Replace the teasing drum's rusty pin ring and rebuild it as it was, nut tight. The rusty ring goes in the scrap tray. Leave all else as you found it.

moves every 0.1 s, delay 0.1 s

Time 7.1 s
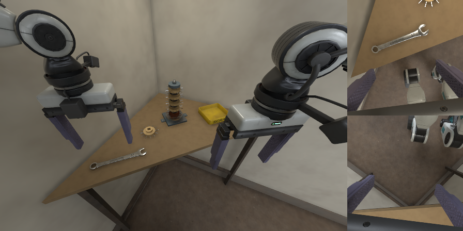C540 R548579295500600500401500487128e613489265 L455576309500600500599500513128e404489258

hold
R500497500 L500497500
R500490500e500491500 L500490500e500491500
R500482500e500482500 L500482500e500482500
R500479500e500478500 L500479500e500478500
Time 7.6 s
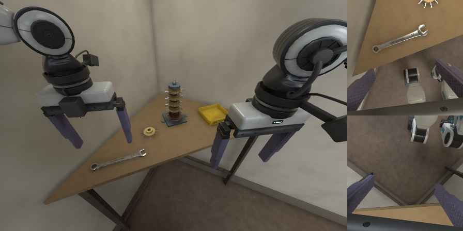C540 R548578295500600500401500487128e613489265 L455575309500600500599500513128e404489257

R500481500e500479501 L500481500e500480501
R500487500e500484501 L500487500e500484501
hold
hold
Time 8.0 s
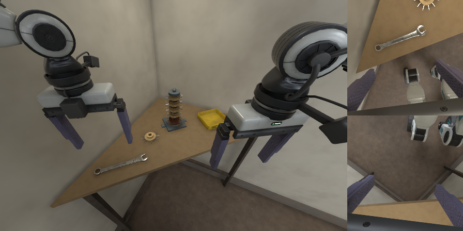C540 R548579295500600500401500487128e613490265 L455576309500600500599500513128e404489258

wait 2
L500499500
hold
R501499501500502500500
R505497504501505500500
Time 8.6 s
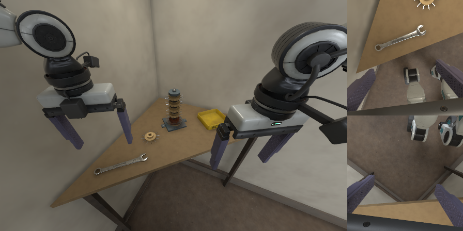C540 R548579295500600500401500487128e613489265 L455576309500600500599500513128e404489258

R509495507502508501500
R512493509503512502500
R516492510504517502500
R520491512504521503500
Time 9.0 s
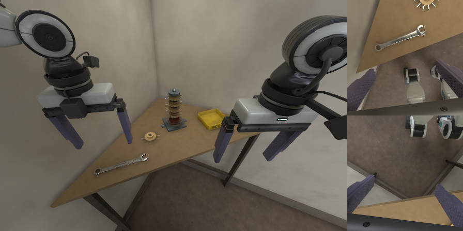C540 R551577298499600503400499499128e617491262 L455576309500600500599500513128e404489258

R522490513504523504500
R524490513504526505500
R525491511503528507500
R525492510503530509500e522523476
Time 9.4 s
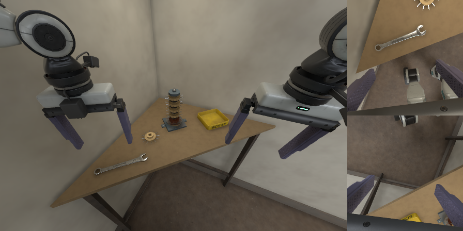C540 R561573303494599510406491534128e625496253 L455576309500600500599500513128e404489258

R524494509502531510500
R520497508500531511500
R516500507499531512500
R512502507498530513500
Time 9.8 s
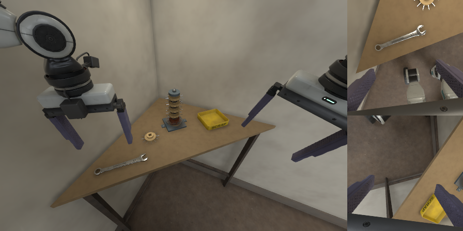C540 R571570307485597517434477572128e635510243 L455576309500600500599500513128e404489258

R506505507496528514500
R500507507494526514500e507538504
R494507508493524513500e504538511
R488507508493521512500e501539516
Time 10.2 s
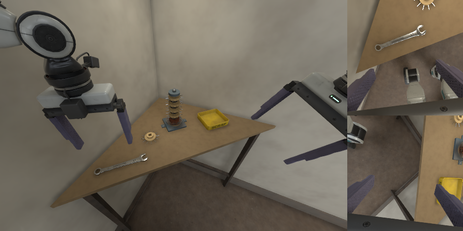C540 R574572310472594521477472593128e641528242 L455576309500600500599500513128e404489258

R483507508492519511500e497536521 Le499501500
R478505508492517510500e494532526
R473502508492515509500e490528531
R472502507492512507500e489523530
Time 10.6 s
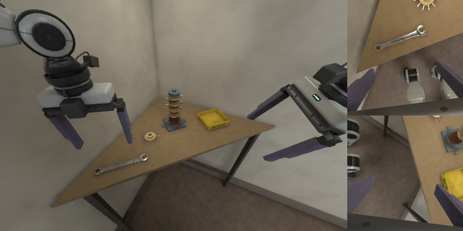C540 R566574314462590520510482598128e640543251 L455576309500600500599500513128e404489258

R473500507493510505500e487516530
R474499506494509503500e485511531
R475498505495508501500e485506529
R477497504496507501500e486503525
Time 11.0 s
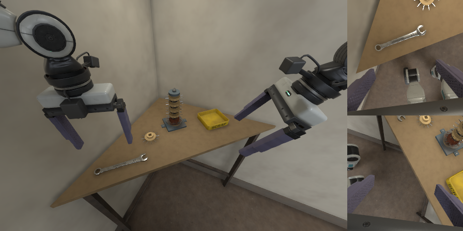C540 R555575317458589517527494596128e634551265 L455576309500600500599500513128e404489258

R480497502497506500500e486500522
R483497502498505499500e488499519
R486497502499503499500e490496515
R490498501499502500500
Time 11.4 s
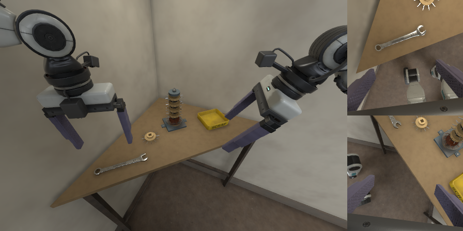C540 R545573318460590516536499593128e628552275 L455576309500600500599500513128e404489258

R494498500499502500500
R497499500
hold
hold
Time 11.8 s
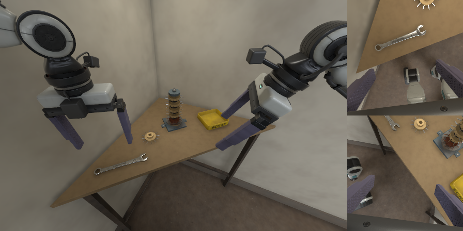C540 R542573319461591516538500592128e625551279 L455576309500600500599500513128e404489258

hold
B500500496
B500500486
B500500474
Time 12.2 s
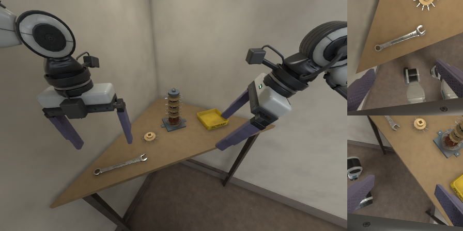C540 R542573319461591516538500592128e625551279 L455576309500600500599500513128e404489257

R501500500 L501500500 B500500463
R501500500 B500500453
R501500500 L501500500 B500500444
B500500437
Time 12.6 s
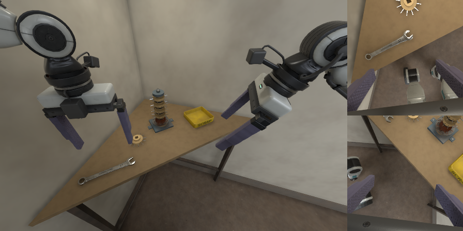C540 R543573319461591516538500592128e624551281 L455576309500600500599500513128e403489256

B500500431
B500500427
L501500500 B500500424
B500500423
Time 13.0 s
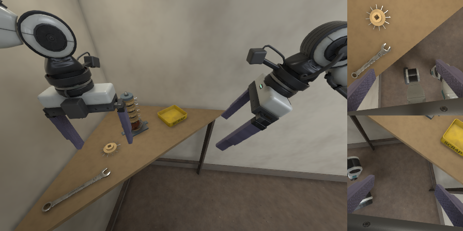C540 R543573319461591516538500592128e624551282 L456576309500600500599500513128e403489255

B500500424
B500500428
B500500433
B500500439
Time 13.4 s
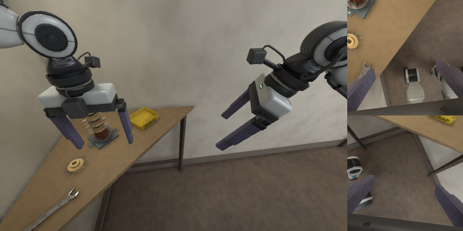C540 R543573319461591516538500592128e624551281 L456576309500600500599500513128e403489255

L499500500 B500500446
B500500455
B500500466
B500500477
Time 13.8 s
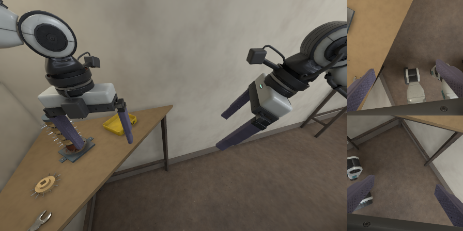C540 R543573319461591516538500592128e626551278 L456576309500600500599500513128e404489258

R499500500 L499500500 B500500489
B504500497
B514500501
L499500501 B527500501
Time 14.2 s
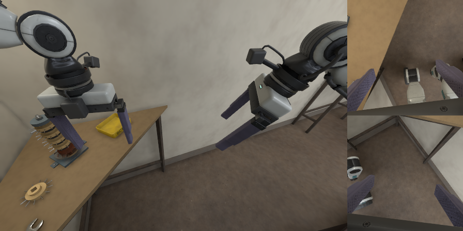C539 R542573319461591516538500592128e626551278 L455576309500600500599500513128e404489258

B540500500
B551500499
L500501501 B558500500
B560500500
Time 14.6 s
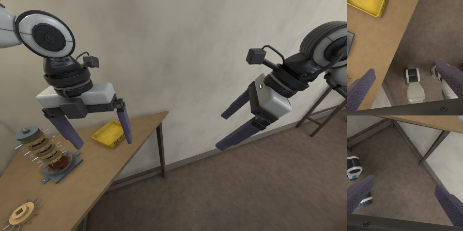C539 R542573319461591516538500592128e626551276 L455576309500600500599500513128e404489255

B560500500
B557500500
B551500500
B541500500
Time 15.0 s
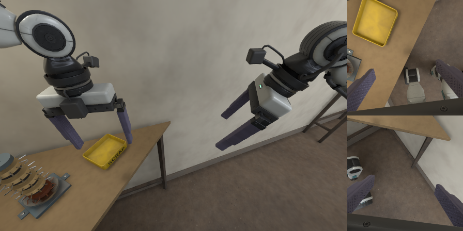C540 R542573319461591516538500592128e626551275 L455576309500600500599500513128e404489255

B529500500
B516500500
B505500502
B499500508
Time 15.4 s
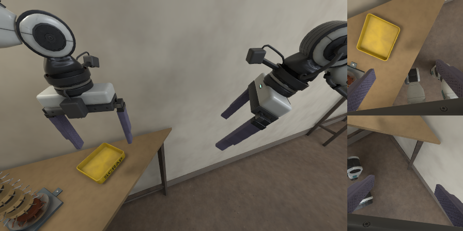C540 R542573319461591516538500592128e626551278 L455576309500600500599500513128e404489257

B498500516
B500500526
R499501501 B501500535
R498500501 L499500500 B501500543
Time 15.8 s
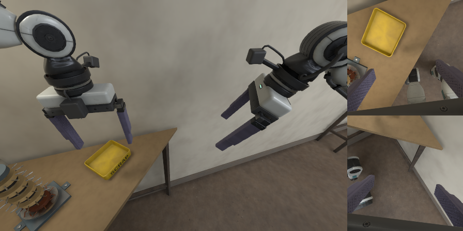C539 R542573319461591516538500592128e625551279 L455576309500600500599500513128e404489258

B500500551
B500500558
B500500564
B500500569
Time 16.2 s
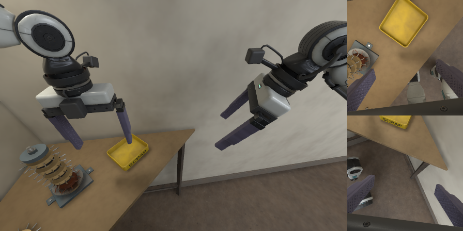C540 R542573319461591516538500592128e627551276 L455576309500600500599500513128e405489260

B500500574
L499500499 B500500577
R499500500 B500500579
B500500579
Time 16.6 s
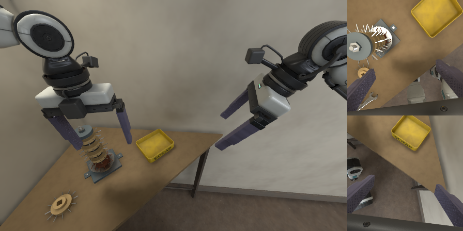C540 R542573319461591516538500592128e627551275 L455576309500600500599500513128e405489261

R500500500 B500500579
B500500579
B500500577
B500500573
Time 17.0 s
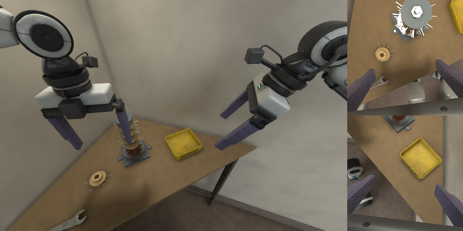C540 R542573319461591516538500592128e627551276 L455576309500600500599500513128e405489260

B500500569
B500500564
B500500557
B500500550
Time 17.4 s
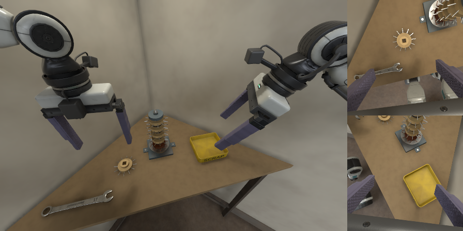C540 R542573319461591516538500592128e627551277 L455576309500600500599500513128e404489260

R501500500 L501500501 B500500543
B500500535
B500500526
R501500500 B500500516
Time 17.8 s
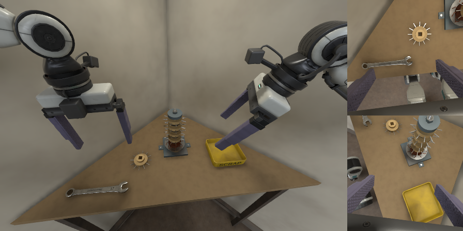C540 R542573319461591516538500592128e626551278 L455576309500600500599500513128e404489259

L501500500 B500500507
R501500499
hold
R500500500
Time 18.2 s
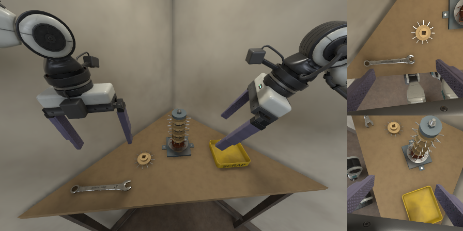C540 R542573319461591516538500592128e625551279 L455576309500600500599500513128e404489258

hold
hold
R498499506501499502460 L498505498500507500460e492508502
R495499513501497504460 L495511496500515500460e485517504
R491498522502495507460 L491518495500524500460
